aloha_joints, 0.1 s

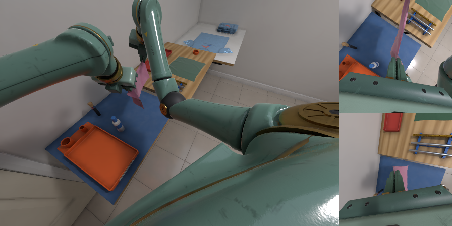R joints 63 -12 10 84 112 140 -23, 648 -210 275, 49 3 -87, -54 -78 -33, 3. L joints 99 9 -84 99 97 -96 82, 491 -80 271, 41 -27 -87, -61 -79 -4, 2. Torso joints 331. Base. Camera 131 -39 558, 50 -31 -81, -53 -85 0
[1.719, 0.160, -1.464, 1.733, 1.686, -1.672, 1.432, 0.02, 1.099, -0.211, 0.172, 1.474, 1.953, 2.448, -0.409, 0.03, 0.331, 0.000, 0.000, 0.000]

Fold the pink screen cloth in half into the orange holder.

[1.722, 0.160, -1.463, 1.733, 1.691, -1.674, 1.432, 0.00, 1.101, -0.211, 0.173, 1.473, 1.957, 2.440, -0.405, 0.05, 0.331, 0.000, 0.000, 0.000]
